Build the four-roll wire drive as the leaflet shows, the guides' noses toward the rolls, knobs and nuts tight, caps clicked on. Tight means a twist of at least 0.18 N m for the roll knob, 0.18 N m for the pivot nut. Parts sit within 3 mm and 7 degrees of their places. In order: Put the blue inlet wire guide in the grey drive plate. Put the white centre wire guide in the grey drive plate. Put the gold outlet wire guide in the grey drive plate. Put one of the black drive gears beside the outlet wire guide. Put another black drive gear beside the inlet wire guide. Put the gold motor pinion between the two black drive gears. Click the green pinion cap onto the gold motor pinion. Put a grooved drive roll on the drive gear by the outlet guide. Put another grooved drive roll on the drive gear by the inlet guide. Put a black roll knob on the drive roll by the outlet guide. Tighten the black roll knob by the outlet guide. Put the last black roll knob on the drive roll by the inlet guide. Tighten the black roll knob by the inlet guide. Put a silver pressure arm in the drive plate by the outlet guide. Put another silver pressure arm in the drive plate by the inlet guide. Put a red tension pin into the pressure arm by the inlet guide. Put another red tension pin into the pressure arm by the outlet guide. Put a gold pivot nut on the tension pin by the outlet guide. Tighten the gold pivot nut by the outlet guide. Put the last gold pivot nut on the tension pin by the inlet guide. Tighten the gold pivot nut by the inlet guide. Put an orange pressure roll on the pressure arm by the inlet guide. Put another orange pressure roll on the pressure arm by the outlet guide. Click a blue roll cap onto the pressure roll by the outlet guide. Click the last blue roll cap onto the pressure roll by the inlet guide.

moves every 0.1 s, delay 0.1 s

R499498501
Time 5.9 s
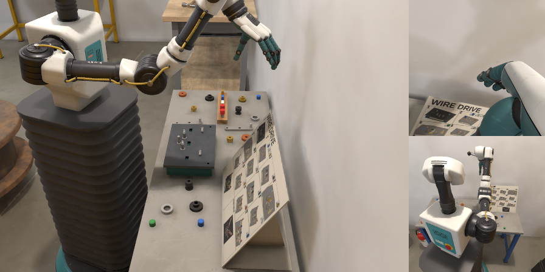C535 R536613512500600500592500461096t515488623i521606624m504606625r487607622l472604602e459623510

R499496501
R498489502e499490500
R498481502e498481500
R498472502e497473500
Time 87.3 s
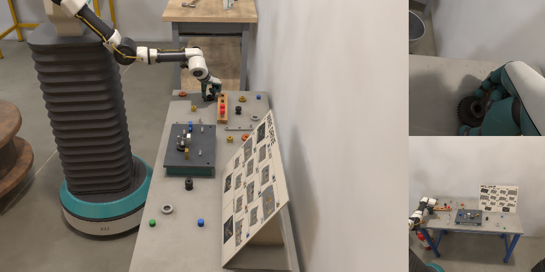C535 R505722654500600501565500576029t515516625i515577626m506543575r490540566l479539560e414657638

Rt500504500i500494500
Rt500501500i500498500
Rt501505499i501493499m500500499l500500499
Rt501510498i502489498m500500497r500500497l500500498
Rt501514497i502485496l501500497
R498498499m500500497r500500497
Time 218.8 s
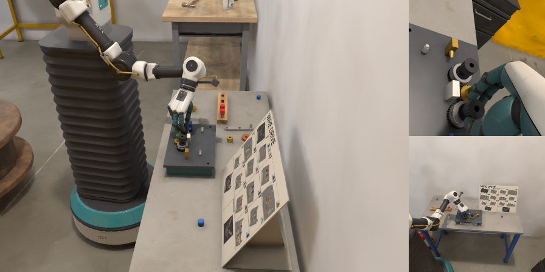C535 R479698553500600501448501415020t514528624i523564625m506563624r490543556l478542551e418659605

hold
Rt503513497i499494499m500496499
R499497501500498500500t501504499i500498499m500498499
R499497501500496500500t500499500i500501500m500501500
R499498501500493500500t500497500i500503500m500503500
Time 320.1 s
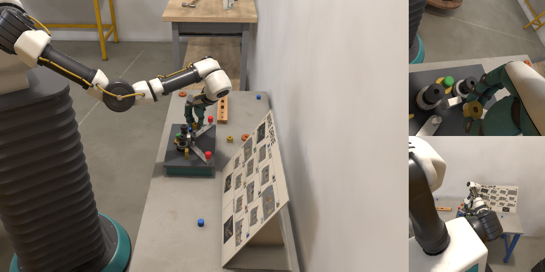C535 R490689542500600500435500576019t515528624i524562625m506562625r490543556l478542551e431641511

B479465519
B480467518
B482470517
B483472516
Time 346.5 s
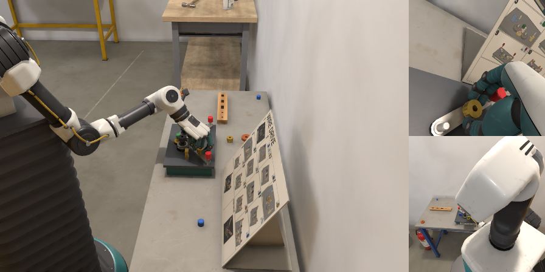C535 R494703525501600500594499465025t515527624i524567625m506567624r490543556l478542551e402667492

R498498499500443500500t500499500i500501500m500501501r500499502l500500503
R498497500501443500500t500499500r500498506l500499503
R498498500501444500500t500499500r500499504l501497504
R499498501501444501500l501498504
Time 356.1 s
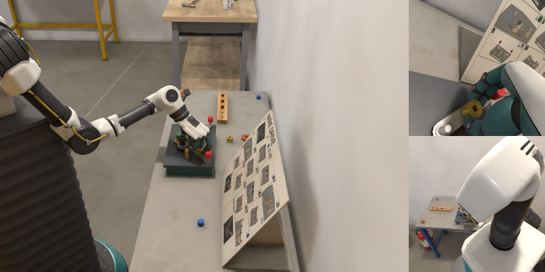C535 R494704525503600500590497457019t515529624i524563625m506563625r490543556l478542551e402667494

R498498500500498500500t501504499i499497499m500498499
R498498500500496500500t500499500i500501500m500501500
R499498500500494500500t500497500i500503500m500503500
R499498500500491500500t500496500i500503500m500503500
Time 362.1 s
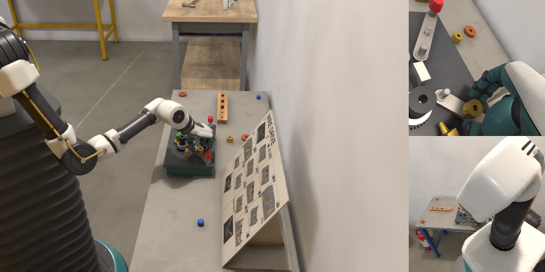C535 R494704524501600502581498559028t515525624i524569625m506568625r490541560l478540555e405668470

R500497501501447501500l501499503
R500497501501446501500
R500497501501447501500r500500502l500500501
R500497501501446501500l500500501
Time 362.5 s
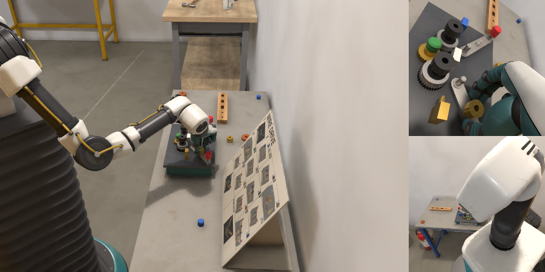C535 R494704525499600502520498598029t515525624i524569625m506568625r490540565l479539558e419660463

R499497501501451501500l500500501
R498496502501462501500
R498497501500471500500
R498497500500475500500
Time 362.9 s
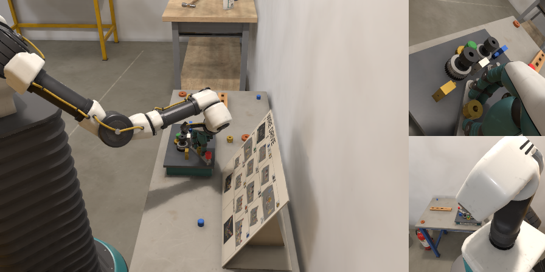C535 R494704525497600501461497592029t515525624i524569625m506568625r490540566l479539559e433649477

R498497500500477500500
R498497501500478500500
R498497501500485500500
hold
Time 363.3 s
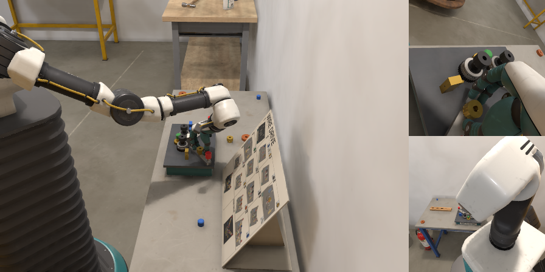C535 R494704525497600501434497575028t515525624i524569625m506568625r490540566l479539559e440638489

R497498499
Rm501501500
hold
R498498500500501500500t500504500i499495500m500496500
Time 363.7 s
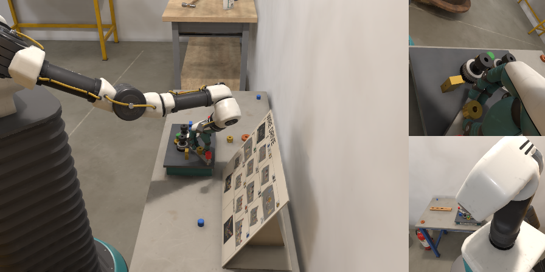C535 R494704525496600501432497574028t515525624i524569625m506568625r490540566l479539559e441636492

R498498500500503500500
R498498500500506500500t500504500i500495500m500495500
R498498499499508500500t500502500i500499500m500500499
R498498500500514500500t501508498i500497499m500498499r500501498l500501499
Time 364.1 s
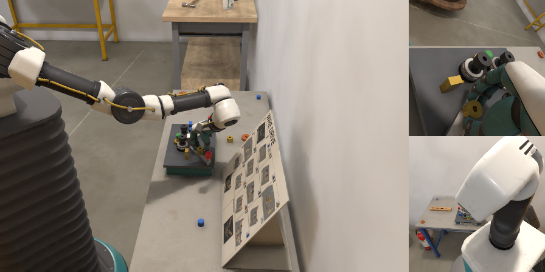C535 R494704525496600501437497577022t515527625i524564626m506564625r490540566l479539559e440637490

R498498500500524499500t502516495i499494497m499495497r500500497l501500497
R497498499500531499500t502518494i499492497m499493497l501500497
R497498500500533500500t502518494i498490497m500492497r500500497l501500497
R497498500501538500500t503517495r500500497
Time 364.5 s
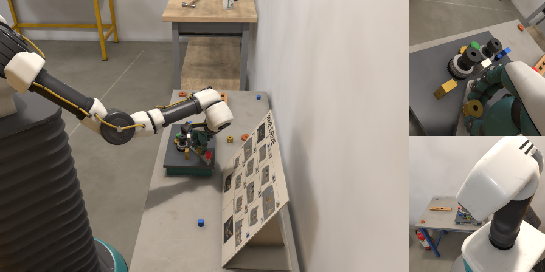C535 R494704524497600501466498594018t514530624i524564625m506563624r491540563l479539556e434648479

R497498501500546500500t504517495r500500497l500500498
R497498500500552499500r500500497l500500498
R497498501500554499500
R498498501501554499500t505516495i499492498m500493498r499501497l500501498
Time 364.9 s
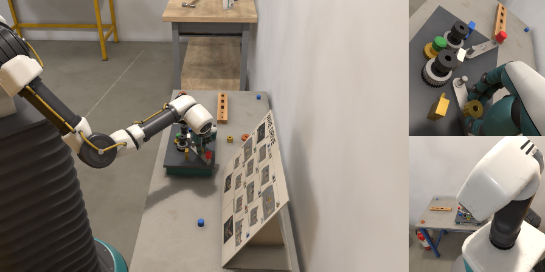C535 R494704525498600502519498598018t513530624i524563625m506563624r491540560l479539554e422658464

R498498501501554499500
R498498501500553499500t505514496
R498498502499554499500i498492498m499494498r500501499l500501499
R498498502499555499500t505512497
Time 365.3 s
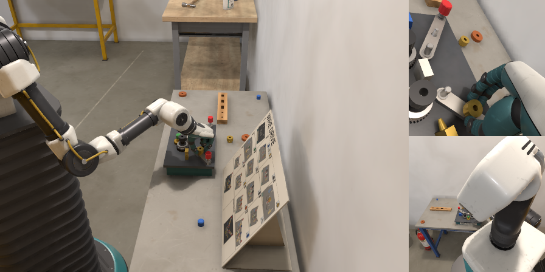C535 R494704524501600504585497552018t514530624i524564625m506563625r490541557l479540552e407667467

R498498502499557499500t504511497i498493498r500501499l500501499
R499498501499560500500m500495498r500501499
R499498502498555500500t503510497
R499497502498535499500i499493498r500501499
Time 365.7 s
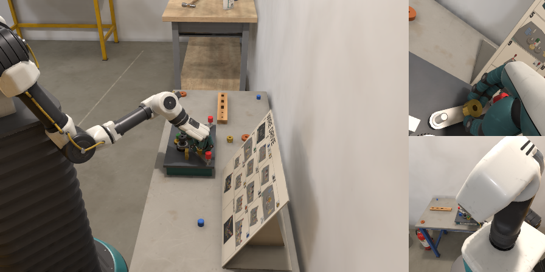C535 R494704524503600503599497486018t516530624i523564626m505563625r490542556l478541551e400669486

Rm501496499
hold
Rt502511497
Rt502510497m500496498
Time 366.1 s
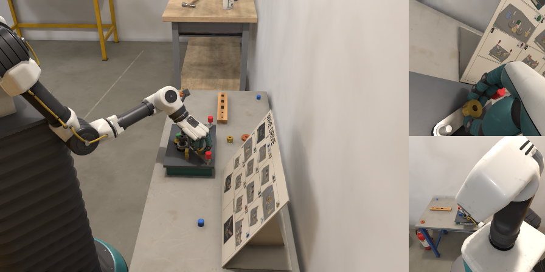C535 R494704525504600500590496456019t516530624i523564626m506563625r490543556l478541551e401667494

R499498501500499500500t501504499i500497499m500498499
R499498501500497500500t500499500i500501500m500501500
R499498501500494500500t500497500i500503500m500503500
R499498500500491500500t500496500i500504500m500504500
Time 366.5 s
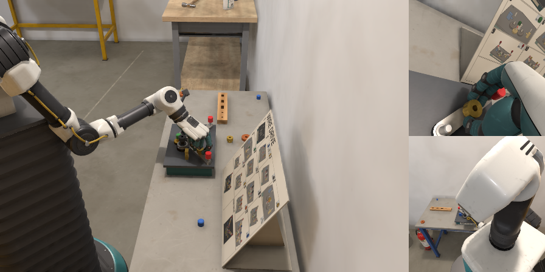C535 R494704525504600500591496459022t515528624i524565626m506564625r490543556l478541551e401667493

R499499499500475501500i500503500
R499499499500455501500t500499500i500502500r500500501l500500501
R499498499500444500500m500501500r500500503l500499503
R499497499501444500500r500499504l501497504
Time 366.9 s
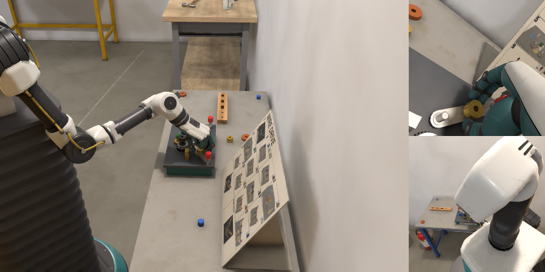C535 R494704525502600502600498501028t515525624i524569626m506568625r490543556l478541551e400669485

R499498500501445500500t500499500r500498506l501498505
R499498500501446500500r500499504
R499498500501446500500r500500503l500500502
R499497501501448501500r500500502l500500502
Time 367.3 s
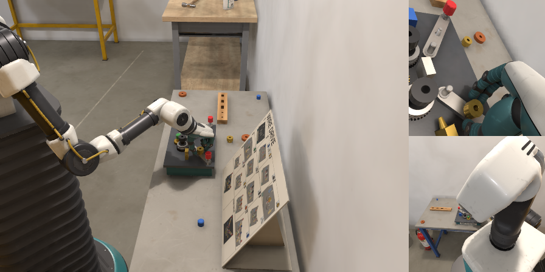C535 R494704524500600503572498569029t515525624i524569626m506568625r490541562l479539557e407667467

R499498501501448501500r500500502
R500498501501448501500r500500502l500500502
R500498500502448501500
R500497500501450501500r500499501
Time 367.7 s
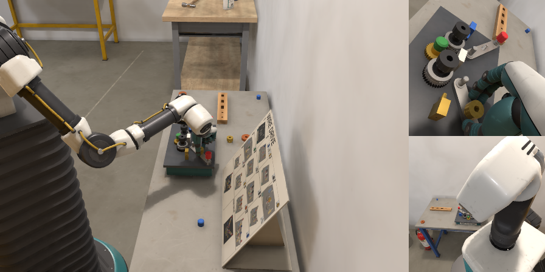C535 R494704525498600502509498600029t515525624i524569626m506568625r490541565l478539559e422658465

R499497501501460501500
R498497501501471501500
R497497500500478501500
R498497500500480500500
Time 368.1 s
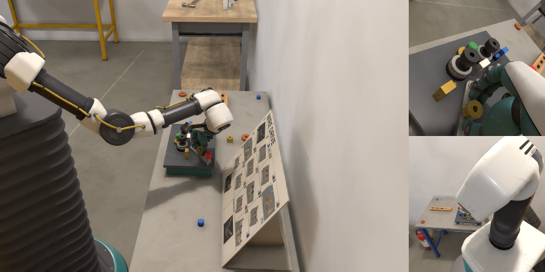C535 R494704525496600502463497593029t515525624i524569626m506568625r490540566l478539559e433648478

R499497500500480500500
R499498500500481500500
R498497500500484500500
R497497501500490500500
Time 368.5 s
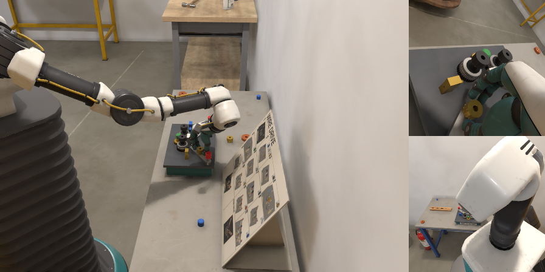C535 R495704525495600501437496578029t515525624i524569626m506568625r490540566l478539559e440638489

R497497500
hold
Rm500501501
hold
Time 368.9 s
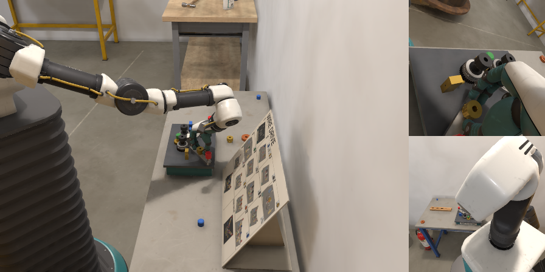C535 R494704525495600501432496573029t515525624i524569626m506568625r490540566l478539559e443632493

hold
R497498500
hold
hold
R497498499500502500500t500502501i500496500m500496500
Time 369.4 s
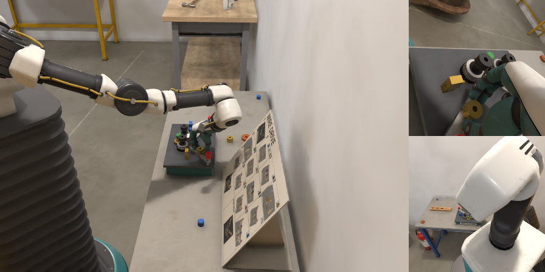C535 R494704525495600501432496574029t515525624i524569626m506568626r490540566l478539559e442633493

R497498499499504500500t500504501i500495500m500494500
R497498499500507499500t500504500i500494500m500494500
R498497500500510499500t500506500i500494500m500494500
R498498499500518500500t500501500i500494500m500499500
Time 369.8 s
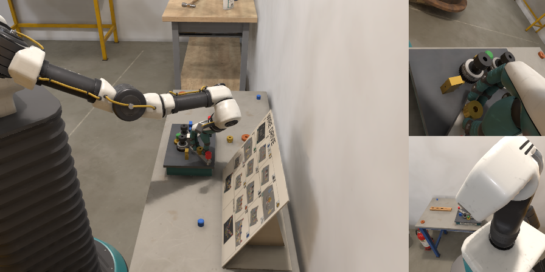C535 R494704525495600501435496576023t515527625i524565626m506564626r490540566l478539559e440637490

R498498500500526500500t501507498i499497499m500495498
R498498499500531500500t502520493i498492496m499490494r500500498l501501498
R498498499500533499500t504531488i497486494m499483492r500500497
R499498500501539499500t504533486i498484494m499482491r500500497l501501497
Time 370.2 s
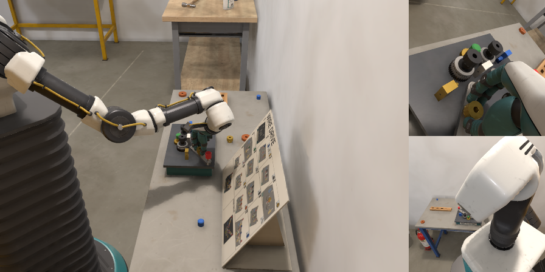C535 R494704525496600502463497593018t515529624i524562625m506563626r490540565l479539559e433648478

R498497500501546499500r500500497
R498497500501551499500i497485494r500500497l500500498
R498497500500552500500t504528489i496487495m500483492r500500497l500500498
R499497500500551500500t504530487i496485494m500481491r500500497l500500498
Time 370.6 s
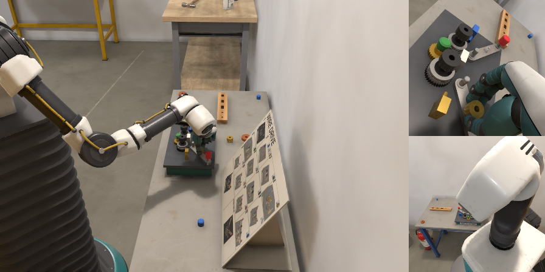C535 R494704525498600504522497597016t515531624i525561625m505563626r490540561l479540556e421659463

R499498500500551499500l500501498
R499497500500552498500m500482491r500501498l500501498
R499497499499549499500l500501498
R499497499499542499500
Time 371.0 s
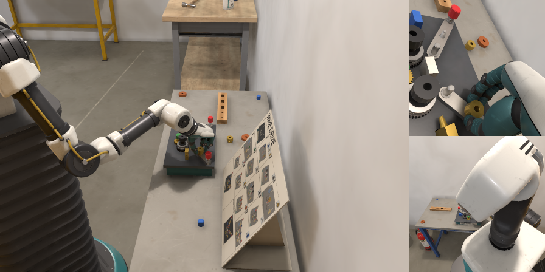C535 R494704525501600505580496560016t515531624i524561625m505563626r491540558l479541553e406667466

R499497499499535499500r499501499l500501499
R498497499499532499500
R498497499499532500500
R498497499498532500500r500501499
